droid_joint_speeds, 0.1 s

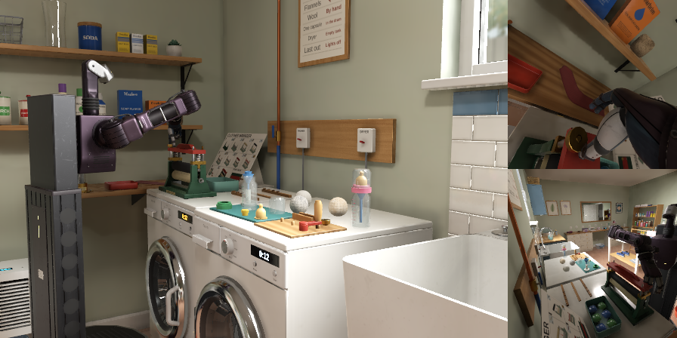R joints 116 20 -101 95 101 -51 21, 497 82 1068, 0 0 -100, 57 82 0, 61, tips 4 4 104, 20 77 106, 5 78 105, -8 33 55, -18 33 50. Torso joints 618. Base. Camera -815 -1772 1157, 71 70 -9, 71 -71 0

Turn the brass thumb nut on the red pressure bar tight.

[-0.03, 0.04, 0.04, -0.05, 0.04, -0.04, -0.15, 0.22, 0.016, -0.003, -0.001, 0.000, 0.000, 0.000, 0.000, 0.000, 0.000, 0.000, 0.000, 0.000, 0.000, 0.000, 0.000, 0.000, 0.000, 0.000, 0.00]
